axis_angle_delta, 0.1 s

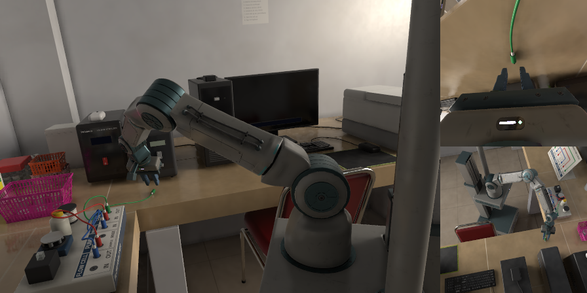R 654 -308 48, 9 -49 -87, 99 17 0, 27. Base. Camera 69 629 486, 29 -91 -29, -96 -28 -8

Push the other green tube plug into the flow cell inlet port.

position: -0.1 0.4 -1.4; rotation: 0.57 0.48 0.67 0.1
